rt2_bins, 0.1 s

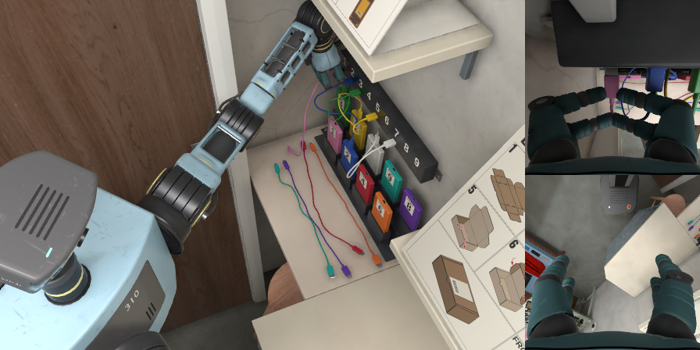R 331 -81 565, 0 0 -100, 0 100 0, 112, tips 19 -66 131, 19 66 131, -19 66 131, -19 -66 131. L 102 820 286, 9 20 -98, 76 -65 -6, 9, tips 19 11 107, 19 -14 109, -19 -5 107, -19 5 107. Base. Camera 502 -124 1240, -34 50 -80, 87 49 -6

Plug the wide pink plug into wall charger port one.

0 128 128 128 128 128 128 0 128 128 128 128 128 128 128 128 128 128 128 128 129 129 128 130 126 128 255 128 128 128 128 128 128 128 128 128 128 128 128 128 128 128
